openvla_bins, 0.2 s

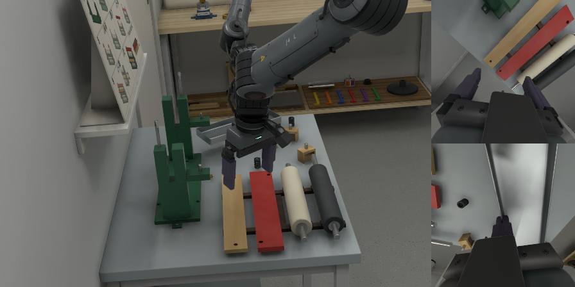R 100 -47 1897, 9 89 44, -48 -35 80, 2. L 71 65 1437, -2 82 57, 81 -32 49, 94. Base. Camera 1648, -9 -89 -45

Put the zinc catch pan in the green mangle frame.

131 138 105 125 99 114 0 128 128 128 128 128 128 255 128 128 128
